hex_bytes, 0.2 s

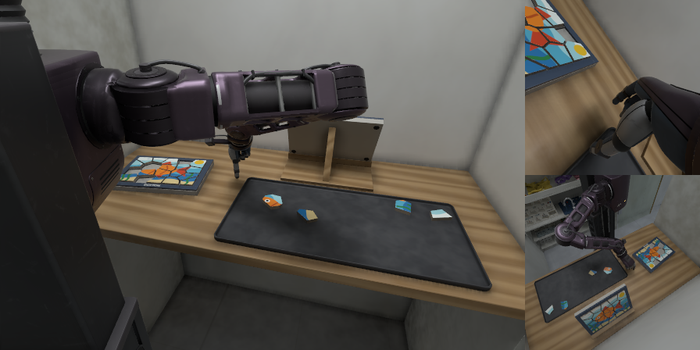R -78 421 775, -1 100 2, -14 -3 99, 45, tips 12 0 104, 12 78 106, 6 37 62, -9 34 55, -18 33 50. Base. Camera 1307, 0 50 87, 100 0 0

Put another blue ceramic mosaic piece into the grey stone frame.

62E63580B8007F57EB723800800800800800800800800800800800800800800800800800800
